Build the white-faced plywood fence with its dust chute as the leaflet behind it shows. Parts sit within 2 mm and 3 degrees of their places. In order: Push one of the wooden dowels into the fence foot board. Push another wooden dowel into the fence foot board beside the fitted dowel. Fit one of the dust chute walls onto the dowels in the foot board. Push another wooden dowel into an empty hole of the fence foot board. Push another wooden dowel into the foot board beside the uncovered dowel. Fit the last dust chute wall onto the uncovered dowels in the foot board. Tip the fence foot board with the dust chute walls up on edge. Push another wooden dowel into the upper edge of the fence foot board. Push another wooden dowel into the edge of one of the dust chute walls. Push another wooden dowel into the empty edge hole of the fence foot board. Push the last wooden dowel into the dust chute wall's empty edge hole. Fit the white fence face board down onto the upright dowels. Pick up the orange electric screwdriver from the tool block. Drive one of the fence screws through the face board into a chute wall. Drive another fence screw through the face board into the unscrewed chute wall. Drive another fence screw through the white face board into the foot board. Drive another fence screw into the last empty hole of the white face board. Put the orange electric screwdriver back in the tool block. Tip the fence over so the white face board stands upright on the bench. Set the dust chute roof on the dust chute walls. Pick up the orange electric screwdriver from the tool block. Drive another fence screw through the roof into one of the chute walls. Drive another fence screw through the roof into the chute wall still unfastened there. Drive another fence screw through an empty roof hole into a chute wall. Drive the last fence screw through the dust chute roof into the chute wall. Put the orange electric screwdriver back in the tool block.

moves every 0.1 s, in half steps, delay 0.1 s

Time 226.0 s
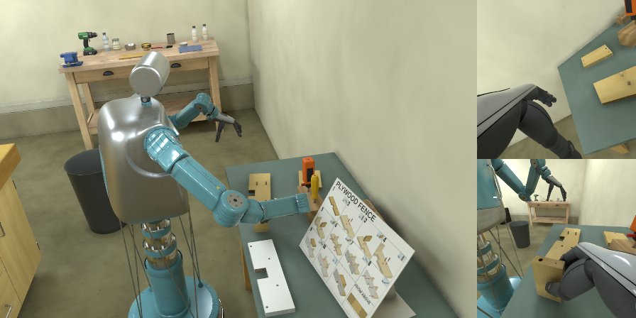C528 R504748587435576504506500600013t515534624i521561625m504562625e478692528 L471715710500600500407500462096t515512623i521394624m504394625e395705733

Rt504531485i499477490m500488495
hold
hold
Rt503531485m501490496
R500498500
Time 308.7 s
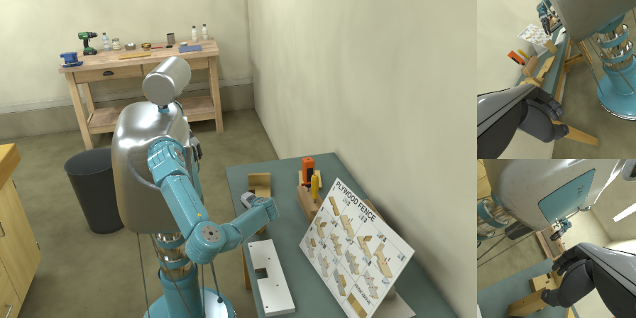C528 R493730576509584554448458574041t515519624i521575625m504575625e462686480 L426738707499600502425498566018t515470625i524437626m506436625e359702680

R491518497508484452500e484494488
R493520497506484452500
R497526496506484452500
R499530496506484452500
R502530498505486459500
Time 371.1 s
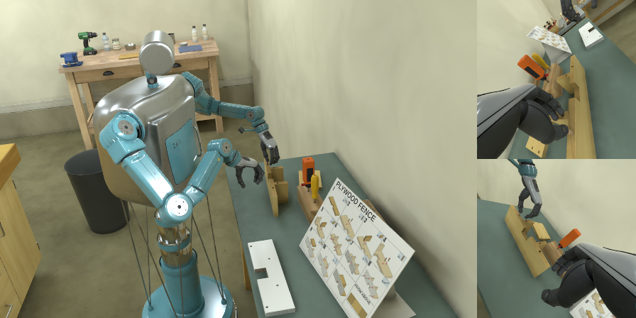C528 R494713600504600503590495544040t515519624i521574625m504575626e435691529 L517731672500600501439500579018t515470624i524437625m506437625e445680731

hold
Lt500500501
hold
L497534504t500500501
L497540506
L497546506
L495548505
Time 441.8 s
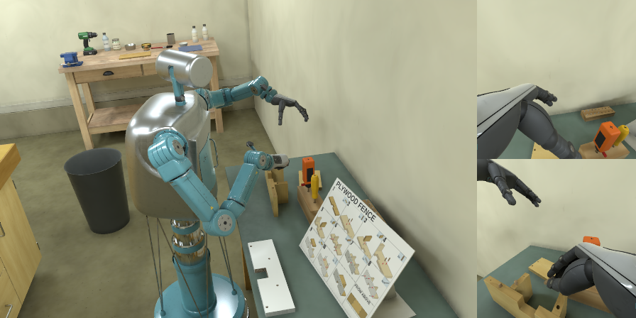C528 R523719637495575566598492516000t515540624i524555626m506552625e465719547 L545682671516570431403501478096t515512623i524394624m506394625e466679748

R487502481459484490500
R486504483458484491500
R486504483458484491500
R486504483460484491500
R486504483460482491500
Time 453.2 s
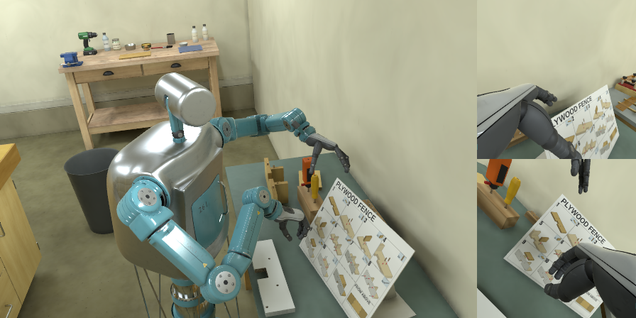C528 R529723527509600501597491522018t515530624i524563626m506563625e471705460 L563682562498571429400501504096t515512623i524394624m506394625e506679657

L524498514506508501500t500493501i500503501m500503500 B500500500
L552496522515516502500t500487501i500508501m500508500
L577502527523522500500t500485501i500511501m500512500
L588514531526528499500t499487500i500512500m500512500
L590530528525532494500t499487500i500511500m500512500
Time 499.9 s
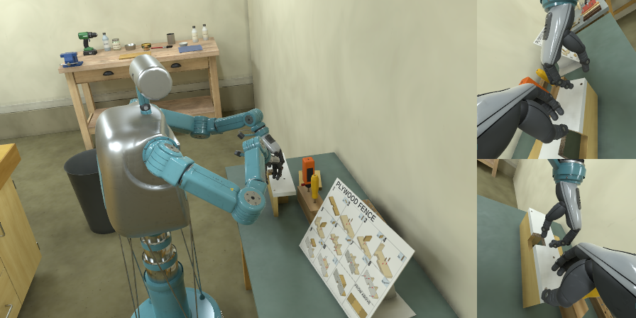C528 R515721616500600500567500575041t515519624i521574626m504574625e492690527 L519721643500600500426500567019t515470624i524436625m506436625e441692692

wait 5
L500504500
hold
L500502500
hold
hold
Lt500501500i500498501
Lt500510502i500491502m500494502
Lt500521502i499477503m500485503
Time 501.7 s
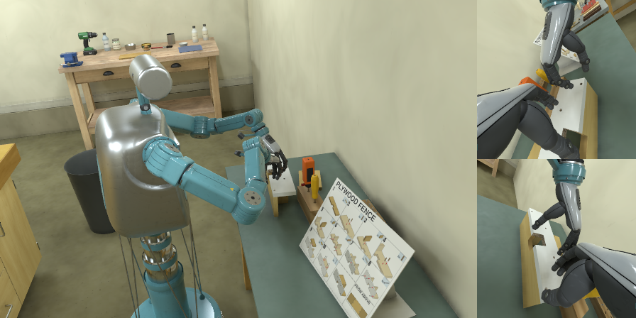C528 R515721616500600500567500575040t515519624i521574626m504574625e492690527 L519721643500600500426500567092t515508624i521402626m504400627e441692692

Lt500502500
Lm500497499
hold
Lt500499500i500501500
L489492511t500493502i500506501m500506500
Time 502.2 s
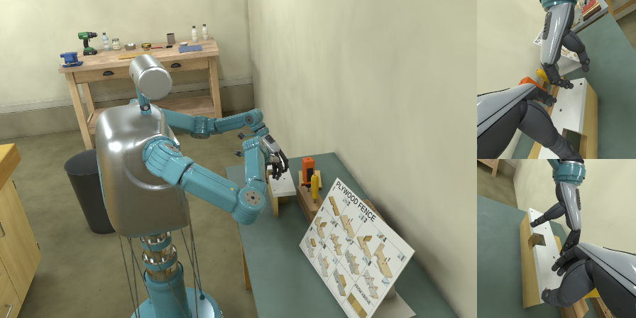C528 R515721616500600500567500575040t515519624i521574626m504574625e492690527 L519721643500600500426500567096t515512623i521396625m504394626e441692692

L470480527500498500500t500488502i500511501m500512500
L452466546500496500500t500486501m500512500
L437458557500494500500i500505498m500511500
L432452564499494502500i500506499m500505500
L429452565499494502500i500502500m500505500e448484566
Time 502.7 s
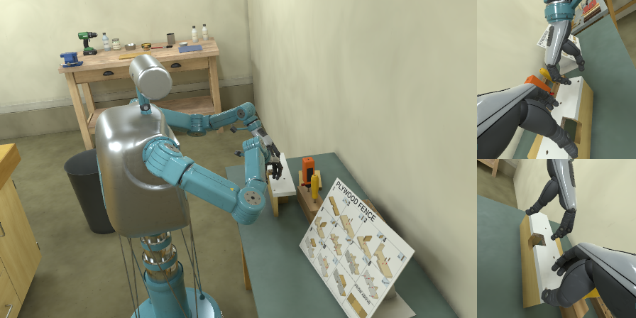C528 R515721616500600500567500575040t515519624i521574626m504574625e492690527 L510715651501600500424500565076t515499626i521408626m504407625e434692701

L436456559499496502500t500498498i500503500m500504500
L446462550499496502500t500503500i500503500m500503500
L465476534t500500501i500504500m500503500
L486490514t500499500i500499500m499500500
L497498503t500495500i500499500m500501500
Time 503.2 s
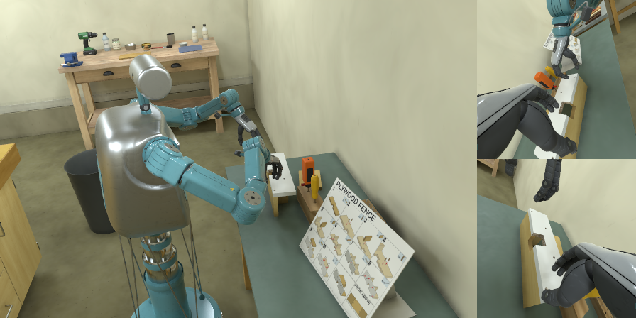C528 R515721616500600500567500575040t515519624i521574626m504574625e492690527 L495704665500600500421500561069t515497625i521414626m504413626e423689714

L500500500
hold
Lt500502500i500499500 B500499499
Lt500499500i500501500m500501500 B503498491
Lt500500499m500499500 B509495478
Lt500499500i500501500m500501500 B515491464
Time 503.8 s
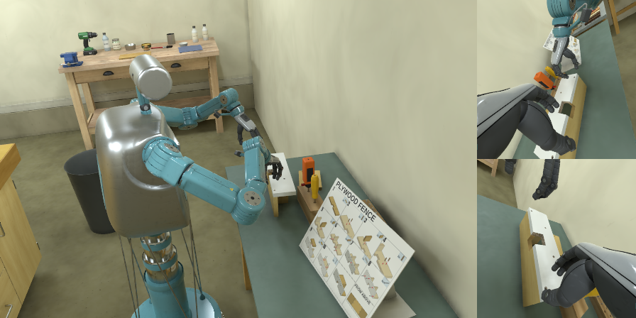C528 R515721615500600500567500574040t515519624i521574626m504574625e492690526 L495704664500600500422500562066t515494625i521413626m504414626e424689714

Lt500499500i500501500 B520487452
Lt500501500i500499500m500499500 B524485442
Lm500499500 B526483435
Li500499500 B527482430
B528481429
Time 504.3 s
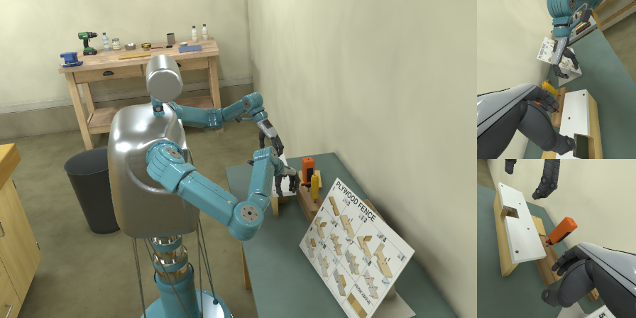C528 R530721587500600500580500559040t515519624i521574626m504574625e489690505 L520704640500600500435500576065t515493625i521413626m504413626e459689703

B527482432
B525484437
B521486445
B517488455
B513492467
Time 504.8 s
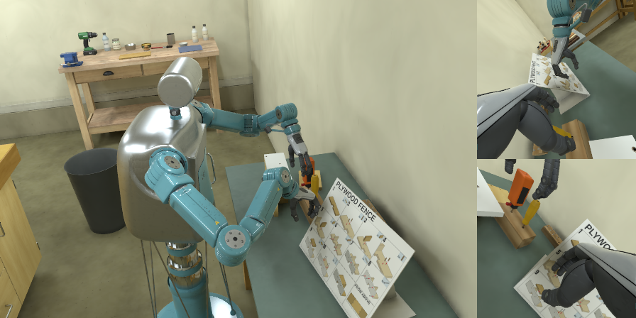C528 R540721548500600500593500537040t515519624i521574626m504574625e479690479 L543704602499600500457500590066t515494625i521413626m504413626e500689678

B508496481
hold
hold
hold
hold
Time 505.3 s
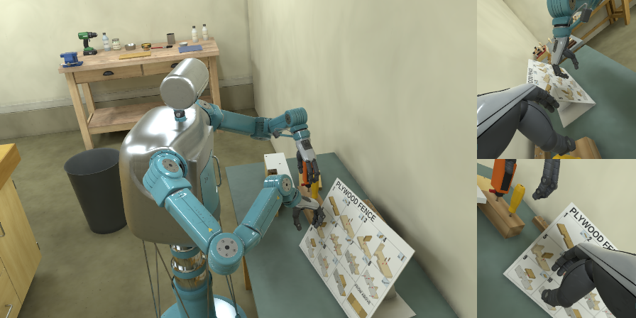C528 R540721538500600500595500531040t515519624i521574626m504574625e476690472 L547704591500600500463500593066t515494625i521413626m504413626e510689670

hold
L504490524500504500500
L506480552500510500500
L514474577500514500500
L518474590500516500500
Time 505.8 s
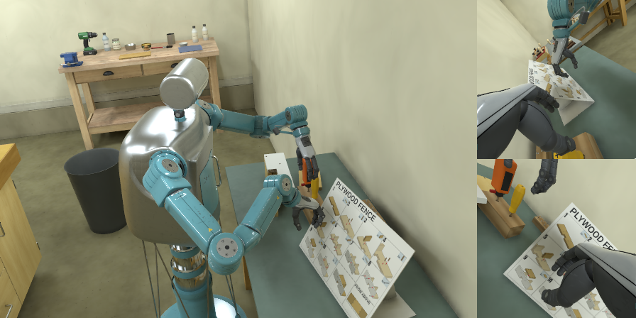C528 R540721538500600500595500531040t515519624i521574626m504574625e476690473 L548702596500600500466500594066t515494625i521413626m504413626e508687673

L523480598500518500500
L523490598500520500500
L520498578502516500500
L514502554502512500500
L509502533
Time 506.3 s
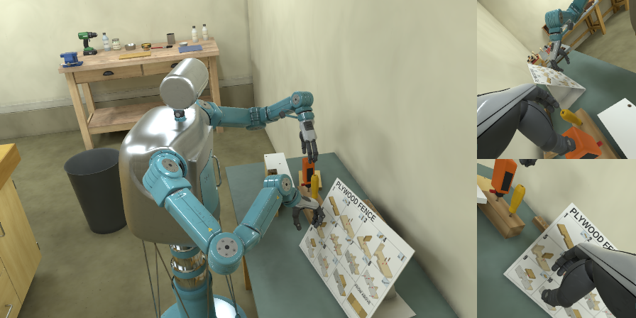C528 R540721538500600500595500531040t515519624i521574626m504574625e476690472 L553698620500600500481500598066t515494625i521413626m504413626e503682685

L505502521500504500500
hold
L500500502
hold
hold
hold
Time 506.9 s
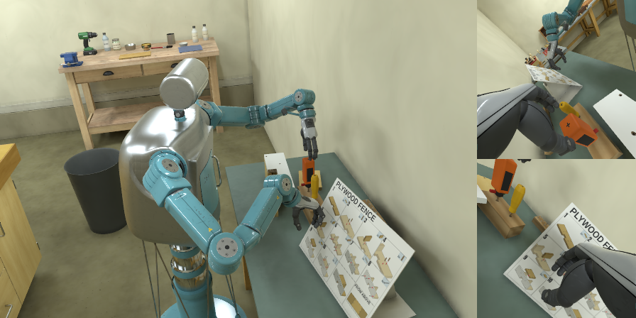C528 R540721538500600500595500531040t515519624i521574626m504574625e476690472 L554698625500600500485500599066t515494625i521413626m504413626e503682687

hold
hold
L500500500
hold
L500500502
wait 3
L500518500
L498536500502500500500
L498550500
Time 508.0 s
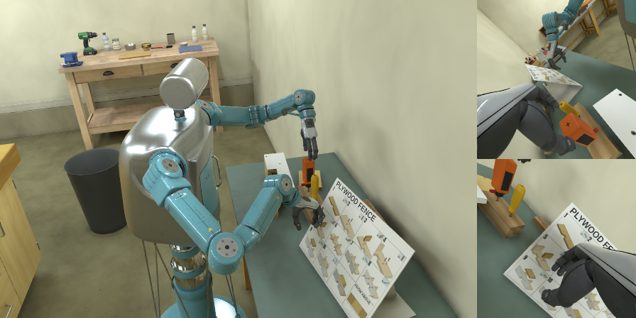C528 R540721538500600500595500531040t515519624i521574626m504574625e476690472 L555699625500600500485500599066t515494625i521413626m504413626e502682687

L500554500
L500558500
L500560500
L500556500
L500548500
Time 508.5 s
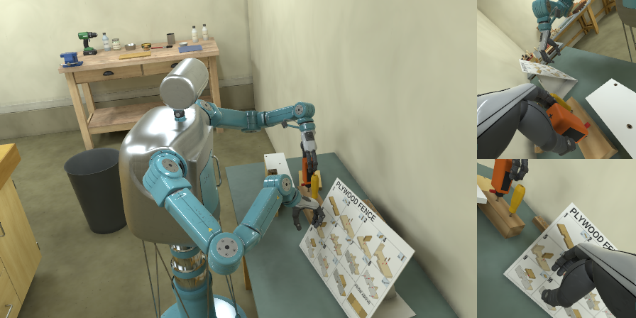C528 R540721538500600500595500531040t515519624i521574626m504574625e476690472 L554714625500600501485499599066t515494625i521413626m504413626e498688687

L500536500
L500528500
hold
L500506500
hold
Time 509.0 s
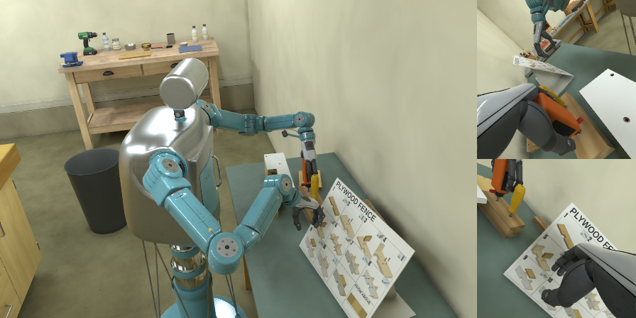C528 R540721538500600500595500531040t515519624i521574626m504574625e476690472 L554723625500600501485499599066t515494625i521413626m504413626e496691687

Lt500495500i500504500m500506500
Lt500489500i500509500m500511500
Lt500489500i500511500m500512500
Lt500489500i500511500m500512500
Lt500490500i500512500m500512500
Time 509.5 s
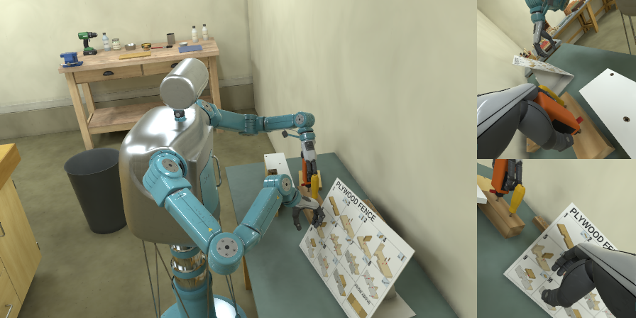C528 R540721538500600500595500531040t515519624i521574626m504574625e476690472 L554723626500600501485500599049t515485625i521421626m504423626e496691687

Lt500502500i500503500m500501500
Lt500495499i500505499m500502498
L498500500t501485496i500509497m500505497
Lt502478495i500513496m500508497
Lt502480495
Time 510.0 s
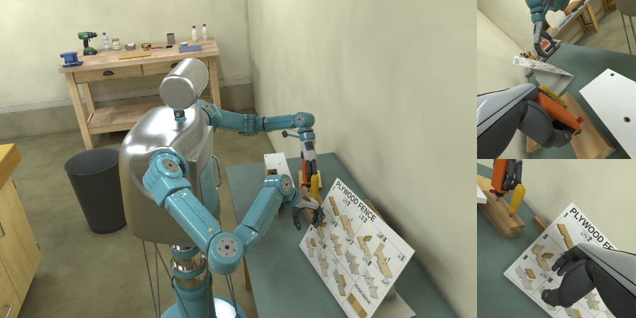C528 R540721538500600500595500531040t515519624i521574626m504574625e476690472 L554723625500600500485500599038t515480624i521427626m504427625e496691687

Lt502478494i500516496m500511497
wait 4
L500498500
hold
hold
L500484500
L500470500
L498454500
L498442500
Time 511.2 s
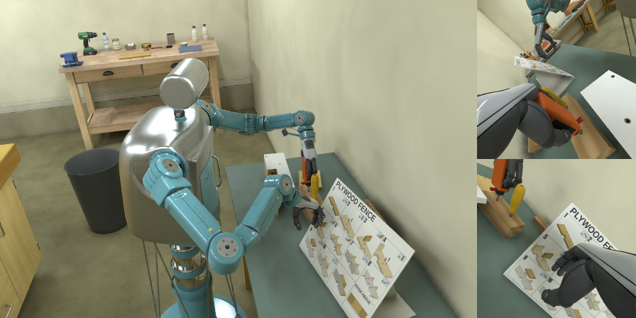C528 R540721538500600500595500531040t515519624i521574626m504574625e476690472 L554720625500600500485500599037t515479624i522428625m504428625e497690687

L500434500
L502432500
L512434496500494502500
L527440492500486502500
L554458482500470500500
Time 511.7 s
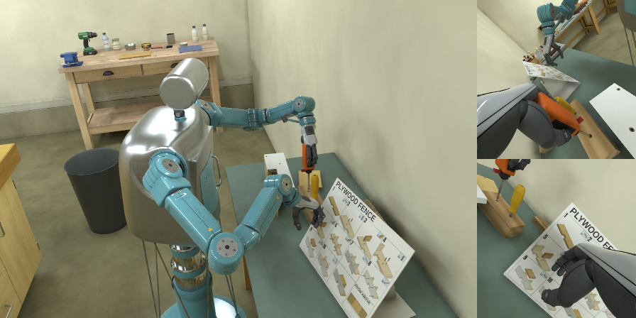C528 R540721538500600500595500531040t515519624i521574626m504574625e476690472 L555704625500600501483499599037t515479624i522428625m504428625e501684686

L579478476500456500500
L591494472500450500500
L593500472500450498500
L593506472500450498500
L593510474500448498500
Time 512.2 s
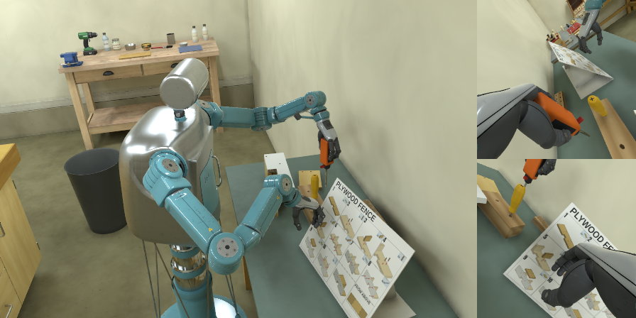C528 R540721538500600500595500531040t515519624i521574626m504574625e476690472 L575699619499600500449499586037t515479624i522428625m504428625e511680676

L595514472502448498500
L593516472502450498500
L585520473500454498500
L571526477499460496500
L545530487501476496500
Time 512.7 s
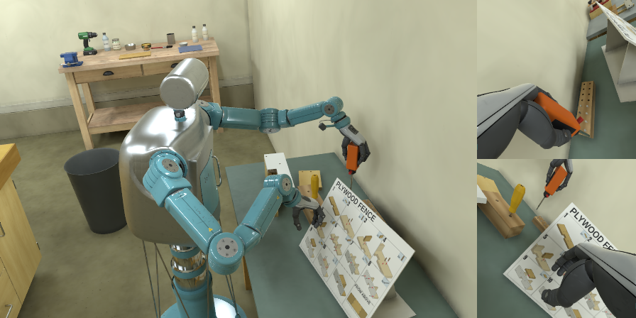C528 R540721538500600500595500531040t515519624i521574626m504574625e476690473 L598703612498600500417498555037t515479624i522428625m504428625e519675658

L517530495
L504524499
L500516500
L500508500
hold
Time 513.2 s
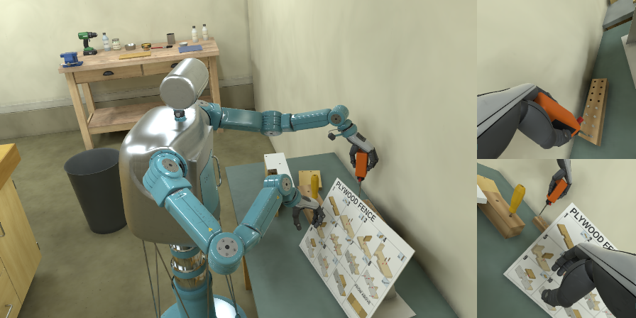C528 R540721538500600500595500531040t515519624i521574626m504574625e476690473 L604710610500600501411499546037t515479624i522428625m504428625e520676652

hold
hold
hold
L500502500
L500504500500500498500
hold
